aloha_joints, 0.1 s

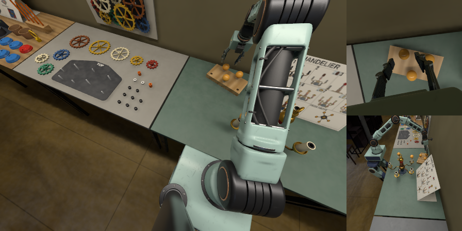R joints -17 51 -14 70 15 46 -9, 709 113 127, 25 5 -97, 16 -99 0, 70. Torso joints 368. Base. Camera -24 161 683, 40 18 -90, 42 -91 0
[-0.297, 0.891, -0.238, 1.225, 0.263, 0.797, -0.156, 0.50, 0.368, 0.000, 0.000, 0.000]

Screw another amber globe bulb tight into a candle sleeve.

[-0.295, 0.906, -0.235, 1.221, 0.265, 0.787, -0.156, 0.50, 0.368, 0.000, 0.000, 0.000]
